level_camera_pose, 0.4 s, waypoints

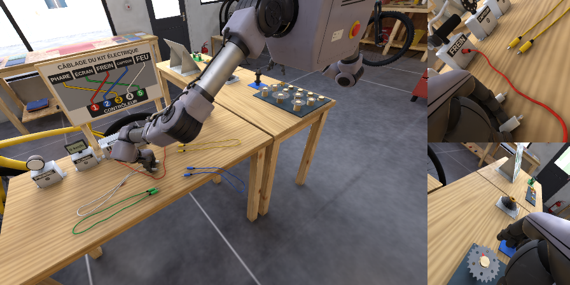R 353 458 1225, -2 100 -2, -58 0 82, 96, tips 15 -12 123, 26 105 124, 5 106 125, -16 106 122, -40 102 103. L -341 657 640, 2 100 -1, -8 -1 -100, 9, tips 15 -33 124, 21 -59 125, 5 -55 125, -11 -40 66, -27 -38 60. Base. Camera 672, -5 63 77, 100 7 0
R588614556498600498442500582096t500500500i500500500m500500500r500500500l500500500 L415664410502600499492499400009t500500500i500500500m500500500r500500500l500500500 B500500500

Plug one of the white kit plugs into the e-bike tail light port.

R589614556 L415664410502600499492499400000t501485496i499508498m500503498r500500497l500500497
